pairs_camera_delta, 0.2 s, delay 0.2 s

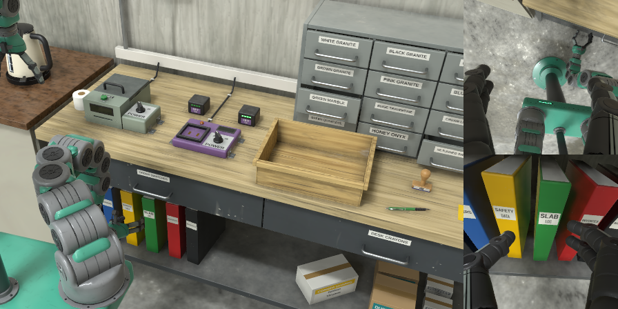R -388 255 2007, 34 -22 91, 94 8 -33, 69, tips 0 -44 145, 12 42 147, -12 42 147. L -675 -243 1630, -3 81 59, 99 10 -9, 126, tips 0 75 145, 12 -74 147, -12 -74 147. Camera 1648, 2 -81 -58

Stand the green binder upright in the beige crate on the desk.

R: position x=+30 y=-3 z=+9 rotation rx=+11.8 ry=-2.4 rz=+4.0 grip=+1 thumb thumb_x=+0 thumb_y=+0 thumb_z=+0 index index_x=+0 index_y=+0 index_z=+0 middle middle_x=+0 middle_y=+0 middle_z=+0
